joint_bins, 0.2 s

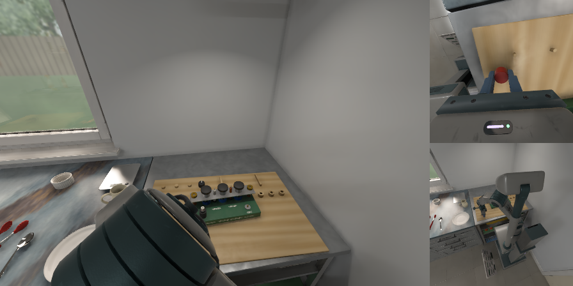R joints -88 26 -51 122 28 45 113, 347 293 937, 0 0 -100, 100 -7 0, 29. Torso joints 500. Base. Camera 14 138 1539, 87 -13 -48, -14 -99 0

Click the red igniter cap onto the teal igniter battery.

124 122 115 123 118 141 145 3 128 128 128 128
